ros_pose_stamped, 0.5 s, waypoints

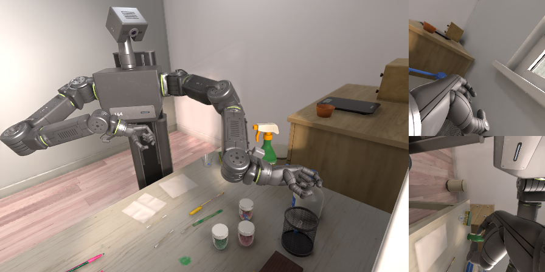R 318 98 156, 39 60 -69, -79 61 9, 8, tips 14 25 90, 15 54 92, 6 37 62, -8 34 56, -18 33 50. L 688 545 190, 78 56 -27, 59 -81 0, 18, tips 14 -18 91, 14 -61 92, 5 -37 62, -8 -34 56, -18 -33 50. Camera 1087 270 537, -91 4 -42, 7 100 -5
right_pose: {position: {x: 0.3183, y: 0.0985, z: 0.1559}, orientation: {x: -0.388, y: 0.834, z: 0.208, w: 0.332}}
right_gripper: {position: 0.0081}
right_thumb: {thumb_x: 0.0145, thumb_y: 0.0248, thumb_z: 0.0902}
right_index: {index_x: 0.0147, index_y: 0.0542, index_z: 0.0919}
right_middle: {middle_x: 0.0056, middle_y: 0.0368, middle_z: 0.0619}
right_ring: {ring_x: -0.0081, ring_y: 0.0339, ring_z: 0.0557}
right_little: {little_x: -0.0176, little_y: 0.0327, little_z: 0.0500}
left_pose: {position: {x: 0.6876, y: 0.5449, z: 0.1898}, orientation: {x: -0.757, y: -0.246, z: -0.576, w: 0.186}}
left_gripper: {position: 0.0180}
left_thumb: {thumb_x: 0.0142, thumb_y: -0.0181, thumb_z: 0.0908}
left_index: {index_x: 0.0137, index_y: -0.0606, index_z: 0.0919}
left_middle: {middle_x: 0.0052, middle_y: -0.0369, middle_z: 0.0623}
left_ring: {ring_x: -0.0081, ring_y: -0.0338, ring_z: 0.0557}
left_little: {little_x: -0.0180, little_y: -0.0328, little_z: 0.0505}

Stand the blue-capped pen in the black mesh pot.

right_pose: {position: {x: 0.3187, y: 0.0982, z: 0.1560}, orientation: {x: -0.388, y: 0.834, z: 0.207, w: 0.332}}
right_gripper: {position: 0.0084}
right_thumb: {thumb_x: 0.0145, thumb_y: 0.0251, thumb_z: 0.0901}
right_index: {index_x: 0.0147, index_y: 0.0542, index_z: 0.0918}
right_middle: {middle_x: 0.0056, middle_y: 0.0369, middle_z: 0.0621}
right_little: {little_x: -0.0174, little_y: 0.0327, little_z: 0.0501}
left_pose: {position: {x: 0.6607, y: 0.5373, z: 0.2306}, orientation: {x: -0.758, y: -0.246, z: -0.575, w: 0.186}}
left_gripper: {position: 0.0185}
left_index: {index_x: 0.0137, index_y: -0.0607, index_z: 0.0918}
left_middle: {middle_x: 0.0052, middle_y: -0.0369, middle_z: 0.0624}
left_ring: {ring_x: -0.0081, ring_y: -0.0338, ring_z: 0.0553}
left_little: {little_x: -0.0178, little_y: -0.0329, little_z: 0.0505}
